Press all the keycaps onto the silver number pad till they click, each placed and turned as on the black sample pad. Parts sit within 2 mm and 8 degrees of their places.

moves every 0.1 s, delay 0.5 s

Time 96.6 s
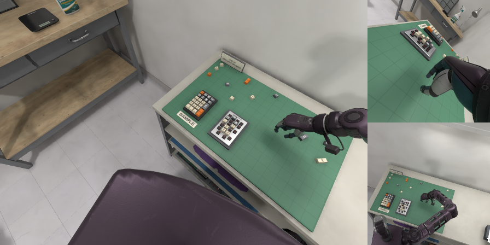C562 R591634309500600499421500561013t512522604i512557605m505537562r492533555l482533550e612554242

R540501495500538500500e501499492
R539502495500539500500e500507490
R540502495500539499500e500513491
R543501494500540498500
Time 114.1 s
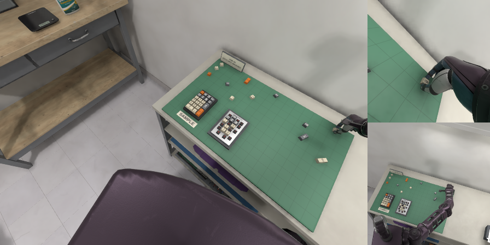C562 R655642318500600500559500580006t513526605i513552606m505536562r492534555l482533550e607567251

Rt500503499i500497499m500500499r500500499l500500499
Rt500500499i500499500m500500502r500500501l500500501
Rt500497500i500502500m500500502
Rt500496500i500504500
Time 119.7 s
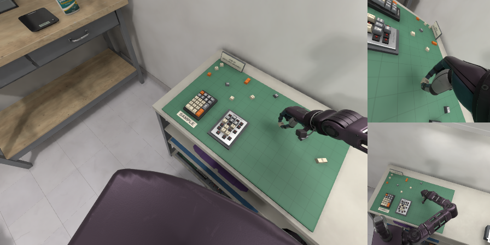C562 R591633320500600500479500598004t513527604i513551605m506537556r492535550l482534545e612554242

R440500502499478500500e481497537
R455502501500483500500e484498528
R472502500501490500500e488500519
R487501500e495499508
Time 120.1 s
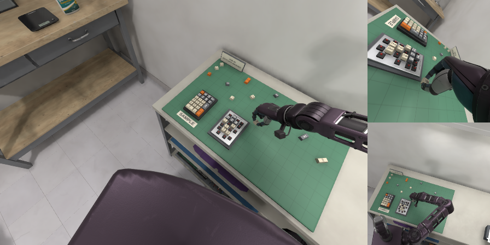C562 R566632321500600501449500586004t513527604i513551605m506537556r492535550l482534545e609554251

Re498501503
hold
hold
hold
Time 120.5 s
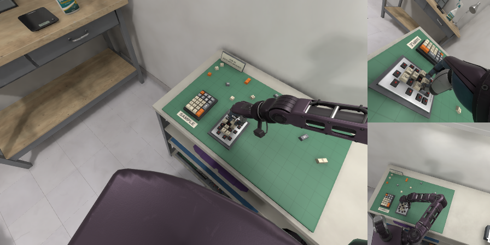C562 R546633321500600500428500569004t513527604i513551605m506537556r492535550l482534545e603554264

hold
hold
hold
hold
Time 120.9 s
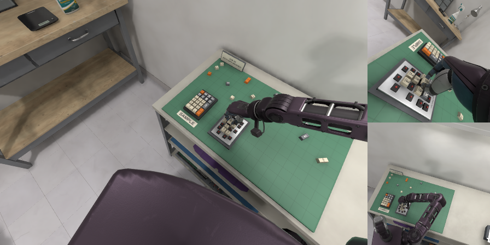C562 R544632322500600500427500568004t513527604i513551605m506537556r492535550l482534545e601553267

R499501500
hold
hold
R499499499
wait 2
R499501500
R499502499
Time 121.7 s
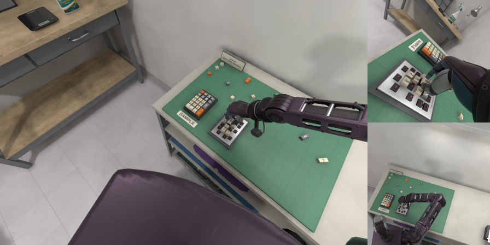C562 R544632322500600500427500568004t513527604i513551605m506537556r492535550l482534545e601553267

R499503499
R499502499t500504499i501495499
Rt500501500i500498500
R498501500t500499500i500501500
Rt500497500i500503500
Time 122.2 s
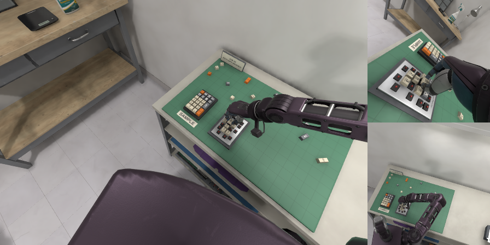C562 R544632322500600501427499568004t513527604i513551605m506537556r492535550l482534545e601553267

Rt500497500i500504500
Rt500497500i500503500
Rm500500502r500500502l500500501
Ri499501500m500499503l500498502
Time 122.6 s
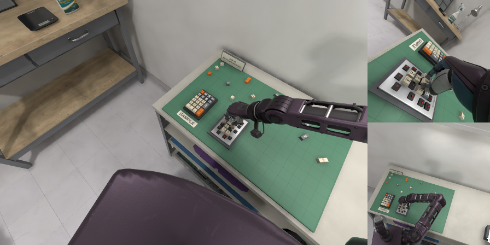C562 R544633321500600500427499568005t513527604i513552606m506537556r492535550l482534545e601554266

Rt500499500m500499503l500499503
Rm500499503r500500502l500499503
Rm500500502l500500503
Rr500500502
R500498499499500499500m500501501r500500502
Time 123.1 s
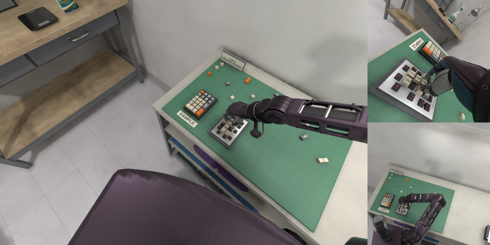C562 R544633321500600500427499568010t513523604i513555606m506537557r492535550l482534545e601554267

R501496498497500498500m500501501
R504494497495499496500l501500500
R507494494494500493500m499500501r500499501
R508497494494500493500
R504500495
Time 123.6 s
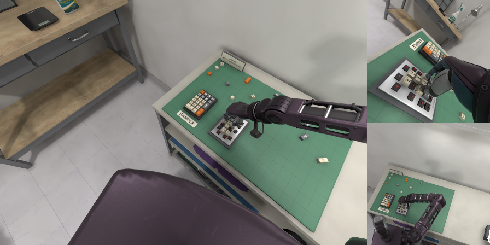C562 R544633321500600500427500568011t512522604i512556606m506536561r492534554l482533550e601554267

R501504499
R499507500
R499508500
R499508499i500501500
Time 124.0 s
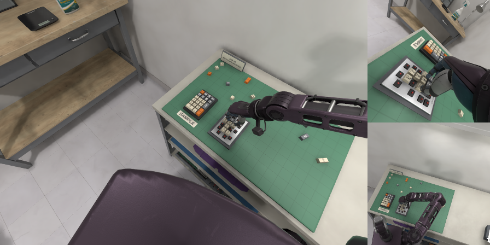C562 R546632320505600495427507568011t512522604i512556606m506536562r492534555l482533550e601550268

R500508499
R500507499i500503500
Ri500504501
Ri500505501
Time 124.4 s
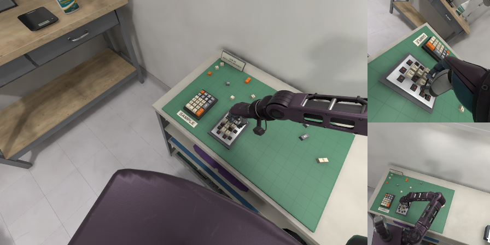C562 R548633319508599492427511567011t512522604i512556605m505536562r492533556l482533550e600550268

Ri499506502
R500505498
R500499498i499507502
R502493498499501499500
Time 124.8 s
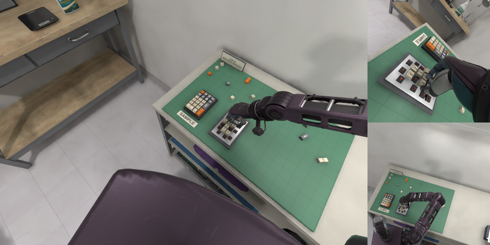C562 R548634320508599493427510567010t512522604i513553604m505536562r492533556l482533550e600551269

R509492499500506500500i500507501
R519494501502513502500i500501500
R536498501503523502500i500497499
R550500501504532502500
R557500501504537502500
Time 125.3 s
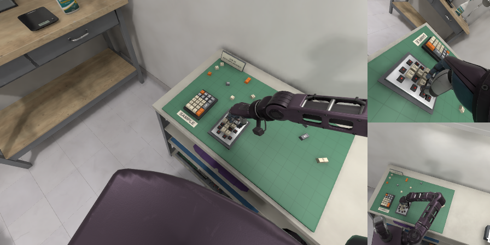C562 R548633319508599492427511567012t512522604i513556605m505536562r492533556l482533550e600550268

R559500501505538502500
R558501502505538501500i500499500
R558502502504538500500
R558503502503539499500e504510480
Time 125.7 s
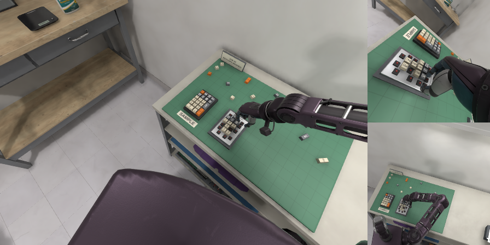C562 R558631320504600493443508582013t512522604i513559606m505536562r492533556l482533550e604550262

R558503502501538499500e501507491
R558503503500538499500e500505496
R558504503500539499500e498507503
R557504503500539499500e497506507
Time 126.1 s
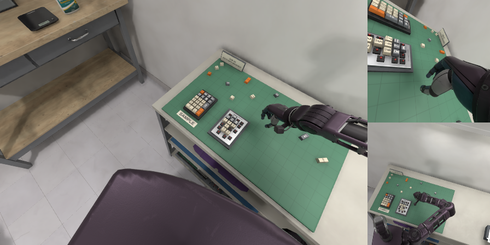C562 R580632321499600498490502599012t512522604i513557605m505536562r492533556l482533550e611557247

R555503503500537499500
R544502502500530499500
R531501502500521499500
R516501501500512499500
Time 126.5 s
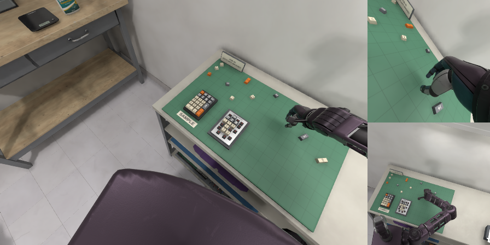C562 R603634322499600500539501592012t512522604i513557605m505536562r492533556l482533550e612560241

hold
R499499500
hold
hold
